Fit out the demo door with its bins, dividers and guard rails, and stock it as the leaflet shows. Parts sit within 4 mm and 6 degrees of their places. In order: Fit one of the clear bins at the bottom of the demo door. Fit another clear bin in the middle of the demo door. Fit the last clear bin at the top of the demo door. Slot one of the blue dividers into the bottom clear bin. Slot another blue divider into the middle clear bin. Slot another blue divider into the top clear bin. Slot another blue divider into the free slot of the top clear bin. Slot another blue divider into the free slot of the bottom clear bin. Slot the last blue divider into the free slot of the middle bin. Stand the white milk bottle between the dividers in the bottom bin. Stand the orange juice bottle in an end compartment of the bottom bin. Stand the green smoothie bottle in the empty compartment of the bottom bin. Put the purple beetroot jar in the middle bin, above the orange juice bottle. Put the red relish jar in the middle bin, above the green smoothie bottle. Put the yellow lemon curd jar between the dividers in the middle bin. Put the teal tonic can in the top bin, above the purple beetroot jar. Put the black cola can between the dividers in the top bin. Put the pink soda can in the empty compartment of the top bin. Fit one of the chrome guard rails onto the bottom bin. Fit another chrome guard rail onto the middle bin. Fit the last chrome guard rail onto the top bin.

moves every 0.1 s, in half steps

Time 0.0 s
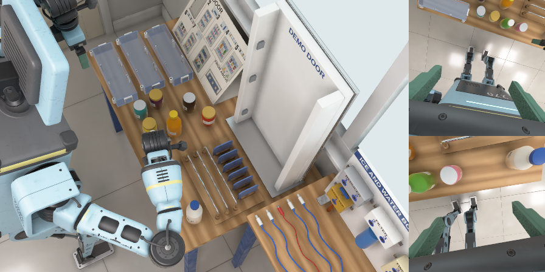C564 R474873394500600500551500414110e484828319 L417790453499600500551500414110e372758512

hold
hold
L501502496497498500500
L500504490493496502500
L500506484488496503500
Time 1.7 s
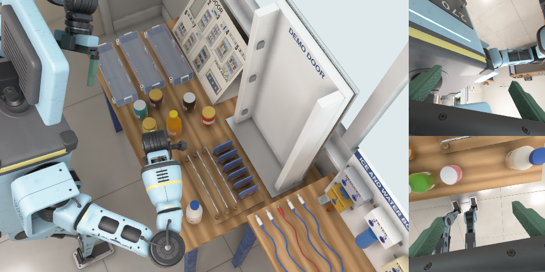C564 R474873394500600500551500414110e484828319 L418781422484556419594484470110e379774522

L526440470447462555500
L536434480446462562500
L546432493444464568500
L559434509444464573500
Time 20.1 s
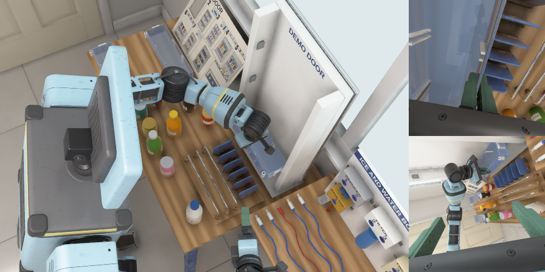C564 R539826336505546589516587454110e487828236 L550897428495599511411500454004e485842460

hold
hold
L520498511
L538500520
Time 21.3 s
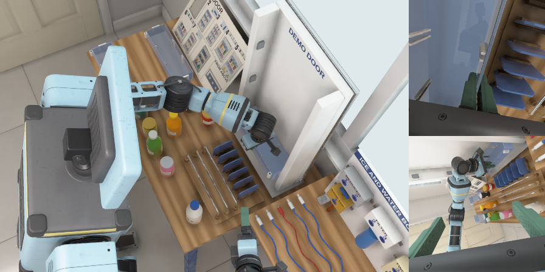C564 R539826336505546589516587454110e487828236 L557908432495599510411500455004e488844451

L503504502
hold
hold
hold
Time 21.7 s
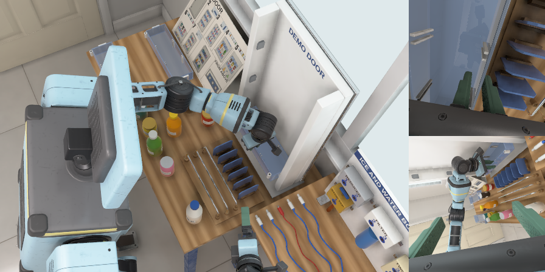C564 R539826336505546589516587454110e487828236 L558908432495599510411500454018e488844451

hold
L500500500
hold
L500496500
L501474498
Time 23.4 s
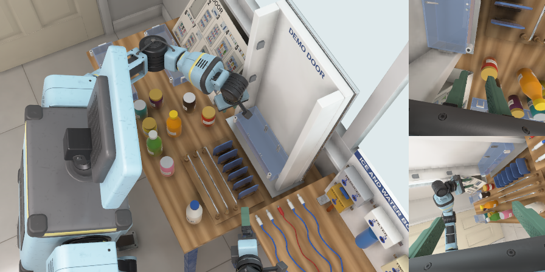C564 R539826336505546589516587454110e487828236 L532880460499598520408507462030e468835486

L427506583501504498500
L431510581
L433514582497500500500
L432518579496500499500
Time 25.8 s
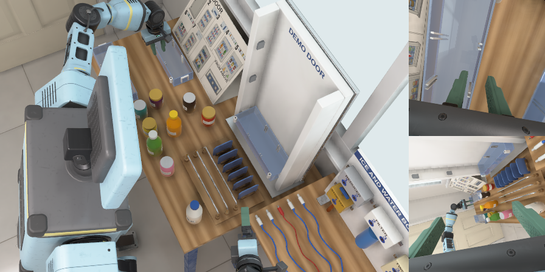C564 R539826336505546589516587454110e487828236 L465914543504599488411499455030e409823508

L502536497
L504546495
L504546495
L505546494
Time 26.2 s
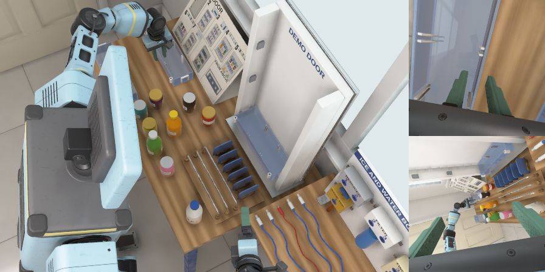C564 R539826336505546589516587454110e487828236 L466925542504599488411499455030e412828508

L504540495
L501522498e513508500
L500506500
hold
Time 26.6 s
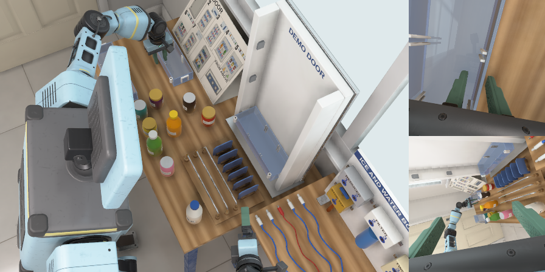C564 R539826336505546589516587454110e487828236 L467929541504599489411499455030e414831507

L498500499500500500470
hold
hold
hold
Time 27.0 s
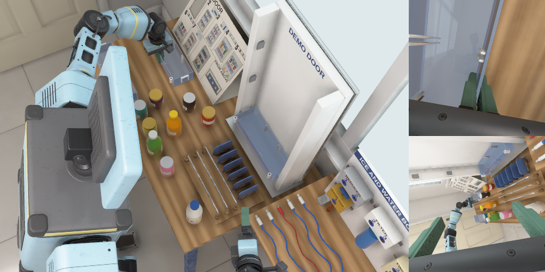C564 R539826336505546589516587454110e487828236 L466929541504599488411499455004e414831507

hold
hold
L500480500
L502458497
L508436486
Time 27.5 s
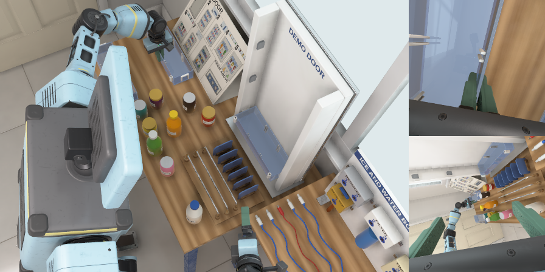C564 R539826336505546589516587454110e487828236 L467925541504599488411498455004e412828508

L517426472
L527422453
L534428438
L540434430
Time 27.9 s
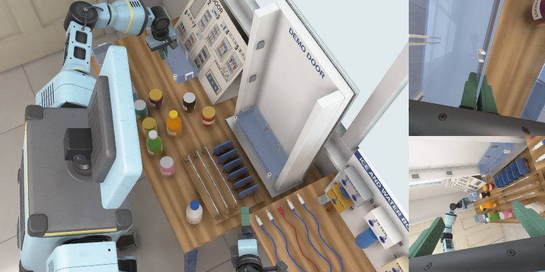C564 R539826336505546589516587454110e487828236 L472909531504599489411499455004e407820508

L542438424
L542444421
L543448420
L543450417
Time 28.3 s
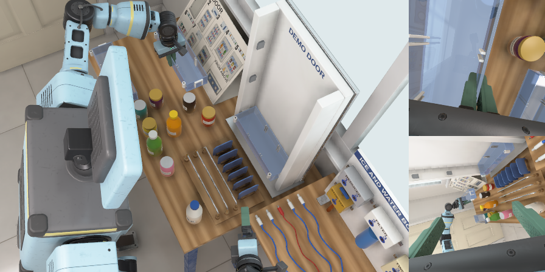C564 R539826336505546589516587454110e487828236 L480898517504599489411499455004e406818508

L544452415
L544454415
L543456417
L541456415
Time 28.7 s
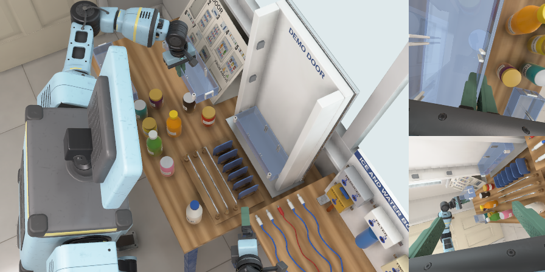C564 R539826336505546589516587454110e487828236 L491886496504599489411499455004e412821509

L544456412e550514499
L543458414
L544458415
L544460412
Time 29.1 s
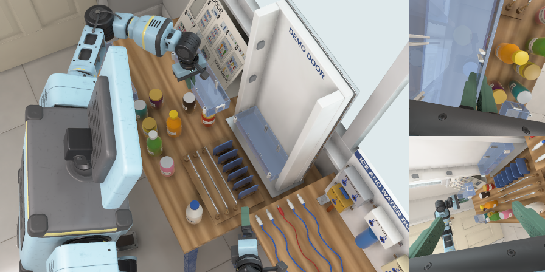C564 R539826336505546589516587454110e487828236 L499878479504599489411499455004e425825508

L544458412
L545458414
L545458414
L544460415e584500467
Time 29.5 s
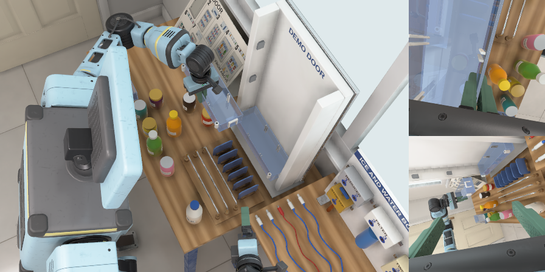C564 R539826336505546589516587454110e487828236 L510868457504599490411499455004e443829502

L546458416
L549456416
L552456419
L554456423e579478445
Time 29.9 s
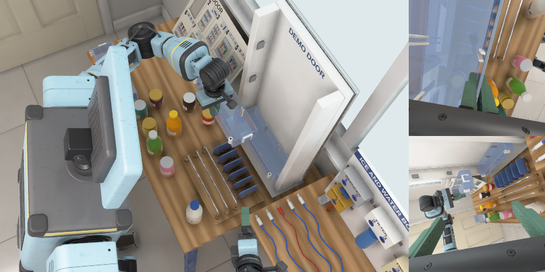C564 R539826336505546589516587454110e487828236 L521859439504599490411499455004e462827492

L557452425e573458443
L561450433e566452443
L565450447e559458442
L563454468e544454451
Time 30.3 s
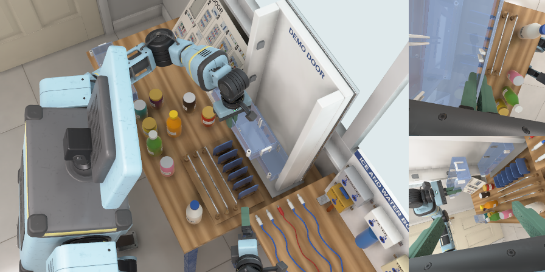C564 R539826336505546589516587454110e487828236 L534849424504599490411499455004e478818479

L560456489e532450459
L553464507e518464471
L543476516
L524486514
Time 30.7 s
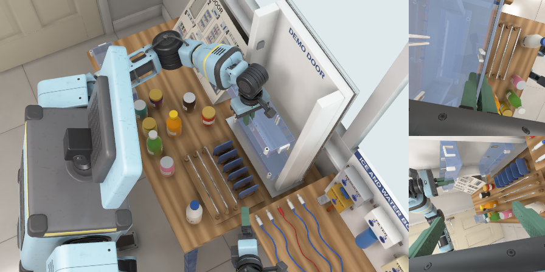C564 R539826336505546589516587454110e487828236 L546841424504599489411499455004e483810471

L508498506
hold
L500498500501498498500
L500498500
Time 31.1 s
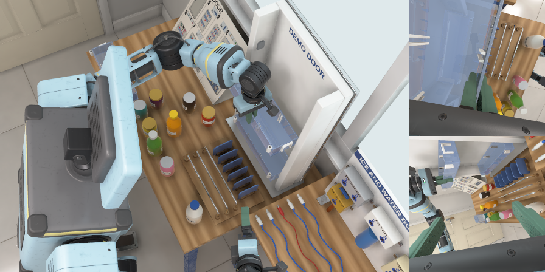C564 R539826336505546589516587454110e487828236 L547841425504599490411499455004e483810471

hold
hold
L503498502
L509500505
L517500508
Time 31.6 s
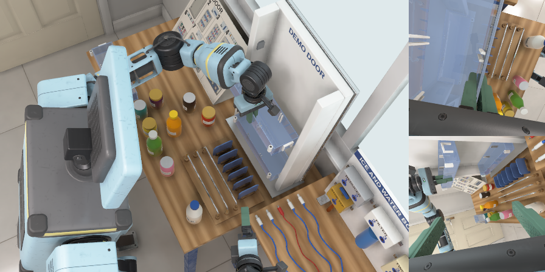C564 R539826336505546589516587454110e487828236 L548841425504599490411499455004e483810470

L521498509
L513498506
hold
hold
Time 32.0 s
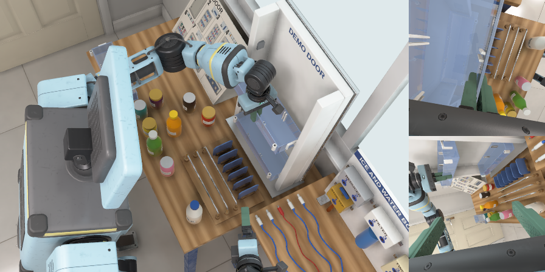C564 R539826336505546589516587454110e487828236 L551841427504599490411499455004e484810469

hold
L518498509
L535500517
L538506517
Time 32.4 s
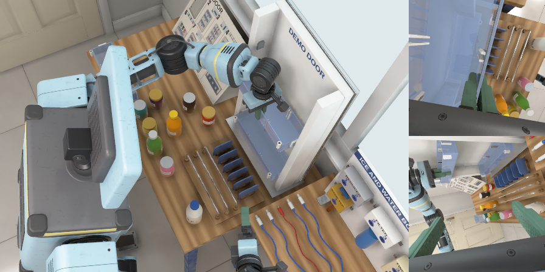C564 R539826336505546589516587454110e487828236 L556841429504599490411499455004e486809467

L528516512500500497500
L514526508
L505534504
L502536501
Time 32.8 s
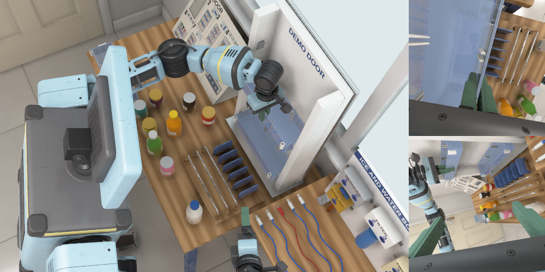C564 R539826336505546589516587454110e487828236 L559848430505599489411500455004e487812465

L502530501
L502518501
L502510501500500500514
hold
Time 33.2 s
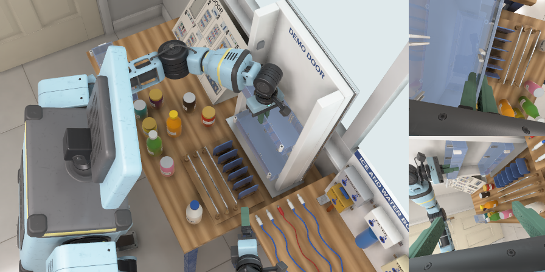C564 R539826336505546589516587454110e487828236 L559852430505599489411499455012e487814466

hold
L500500500
hold
hold
hold
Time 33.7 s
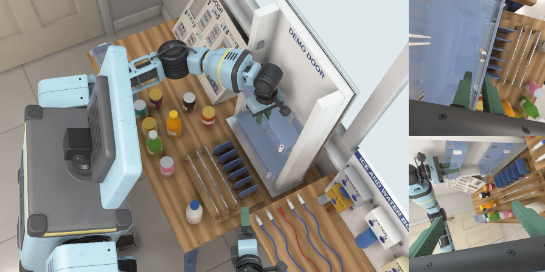C564 R539826336505546589516587454110e487828236 L559852430505599489411499455018e487814466

L498476503
L498450506
L497434508
L491436508e494462501
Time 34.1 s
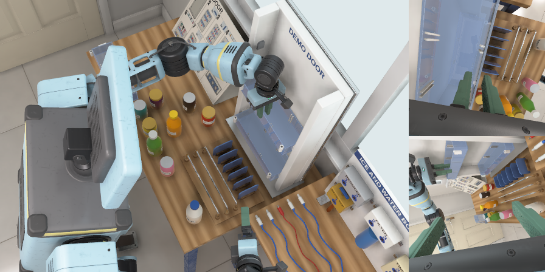C564 R539826336505546589516587454110e487828236 L558841432505599489411499455018e487810465

L479444517501500498500
L466456527502498497500
L445466543502498497500
L427474554504500495512e437486580
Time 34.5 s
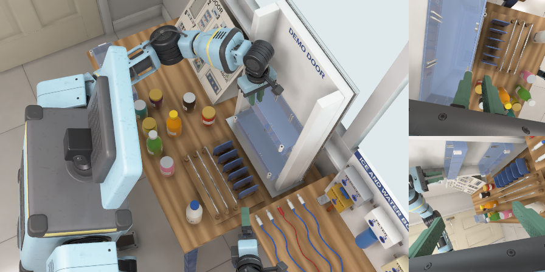C564 R539826336505546589516587454110e487828236 L549832439508599491411503454019e481805473

L414486560504500495500e423488587
L412496560502500497500e421502580
L410510559502500497500
L411512557502500497500
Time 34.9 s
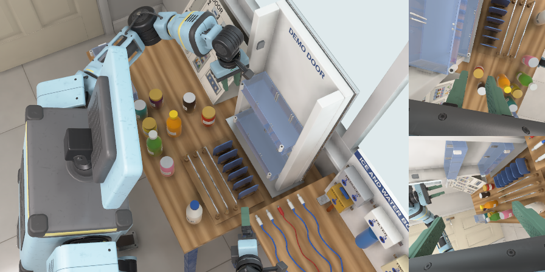C564 R539826336505546589516587454110e487829236 L529831453512599494412508454030e464806491

L411516557501500498500
L413522556501500498500
L413526556500500497500
L414530554500500497500
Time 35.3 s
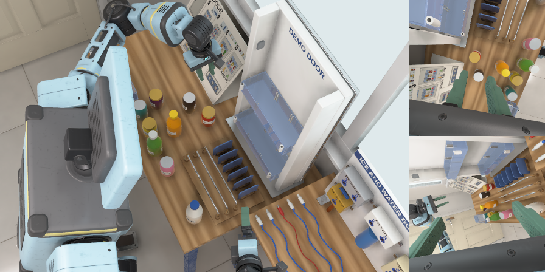C564 R539826336505546589516587454110e487828236 L510836465514599494412510454030e443810503

L413532551
L413534551498500499500
L416538551
L417540549498500499500
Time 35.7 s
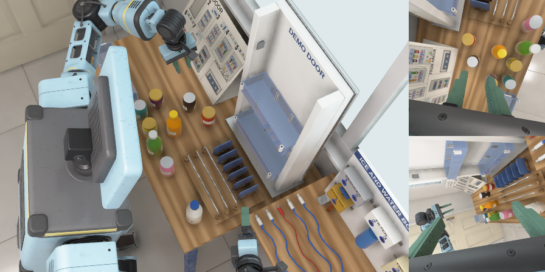C564 R539826336505546589516587454110e487828236 L491844477516599493412511454030e417814509

L416542548497500498500
L416546548496500499500
L417548547e386500476
L421550545496500499500
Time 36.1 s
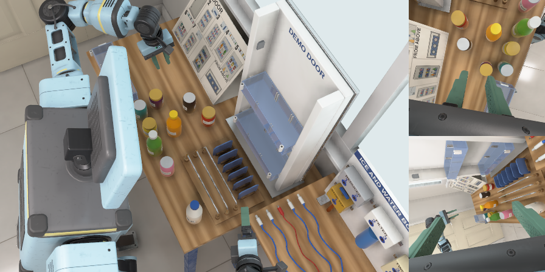C564 R539826336505546589516587454110e487828236 L472854487517598491412511454030e391813505

L421554545494502498500
L420556544494502501500
L421556542494500501500e421500458
L422558540494500501500e431504458
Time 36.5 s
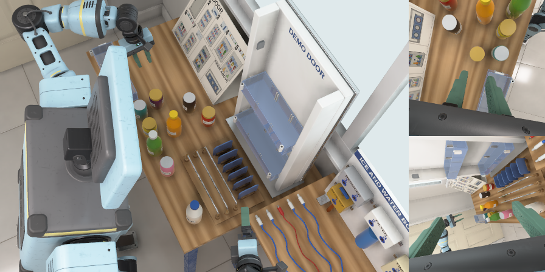C564 R539826336505546589516587454110e487828236 L457865495518597486412509454030e370813497

L424562542493502499500
L425564540492502501500
L425564537492502501500
L426568536492502501500e470508474
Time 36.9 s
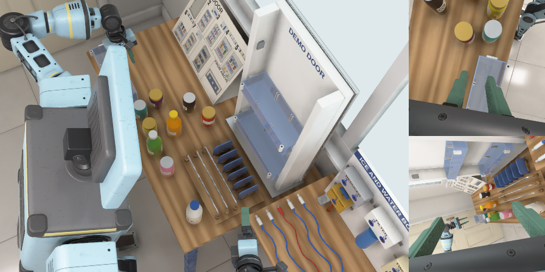C564 R539826336505546589516587454110e487828236 L438881505517596479411506455030e359813488

L430570534492502501500e478514480
L431572535492502501500e486514486
L433572533492502501500e492514494
L432574531492502501500e498518499
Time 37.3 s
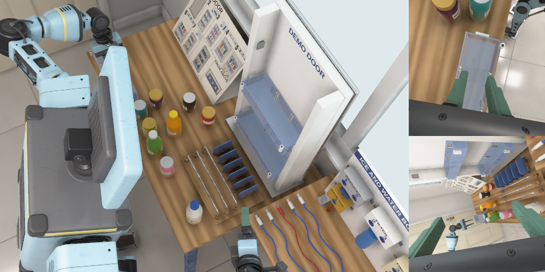C564 R539825336505546589516587454110e487828236 L423897513517594471410502456030e356816485

L434576532492502501500e505524504
L438576530492502501500e509528507
L450562524494500501500e509526507
L462548519496500502500
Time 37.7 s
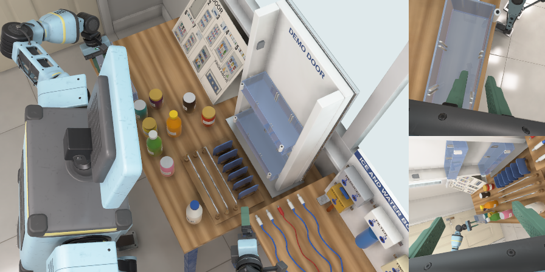C564 R539826336505546589516587454110e487828236 L410912518516592465410499456030e357822487

L479528511
hold
hold
hold
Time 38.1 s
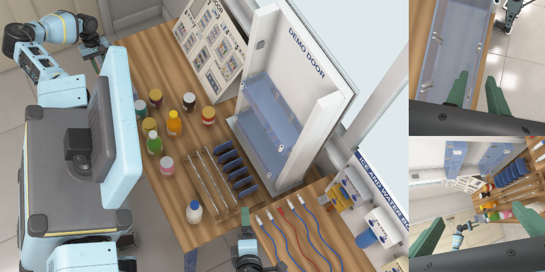C564 R539826336505546589516587454110e487828236 L408914519516592465410499456030e358824487

L502516494
L506532489
L510540487
L510542485
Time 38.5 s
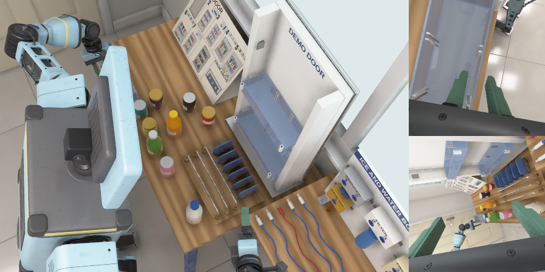C564 R539826336505546589516587454110e487828236 L410922517516592465410499456030e360826488

L507540485
L507534488
L503520492
hold
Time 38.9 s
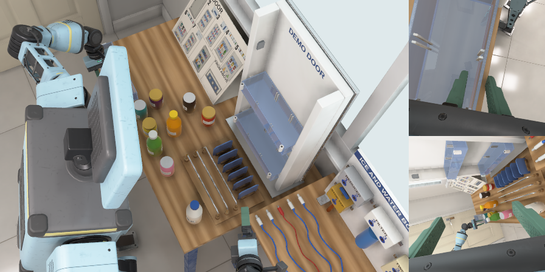C564 R539826336505546589516587454110e487828236 L411928515516592465410499456030e362828489

L500500500
L500500500500502500470
hold
L500500500500500500500
